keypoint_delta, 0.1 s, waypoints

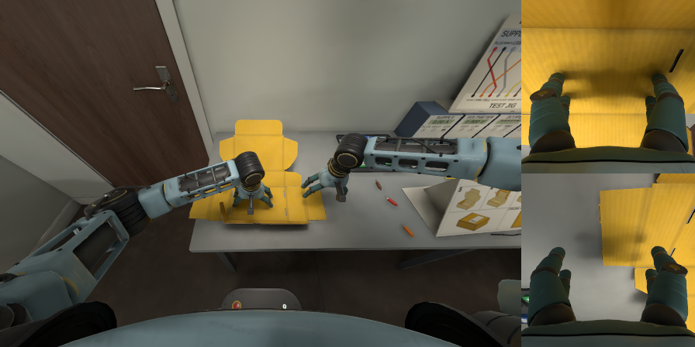R 222 523 332, 0 99 11, -100 -1 1, 112, tips 18 -66 131, 19 66 131, -19 66 131, -19 -66 131. L -29 568 320, 0 99 13, -100 0 1, 112, tips 18 67 131, 19 -67 131, -19 -67 131, -19 66 131. Base. Head 0 52. Camera 1355, 0 79 62, 100 0 0

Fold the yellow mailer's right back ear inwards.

R520510570t500501501i500499501m500500500r500500500 L497510499511499502493498502t501496501i500502501m500500500r500500500 B500501501 E504500
